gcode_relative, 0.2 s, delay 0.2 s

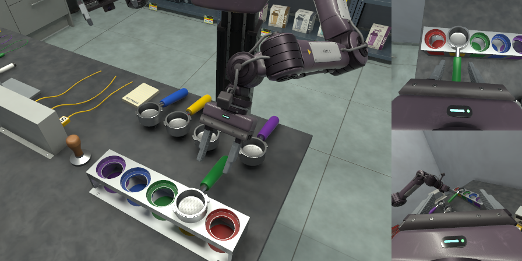R 412 -211 1168, 70 70 -11, 68 -71 -18, 110. L 629 131 963, 59 -13 -80, -20 -98 0, 56. Camera 1040 257 1494, -65 -27 -71, -35 94 -3

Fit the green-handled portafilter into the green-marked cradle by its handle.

T2 G91 G1 X0.4 Y-0.4 Z-1.7 A0.2 B0.4 C-0.1 S55.6
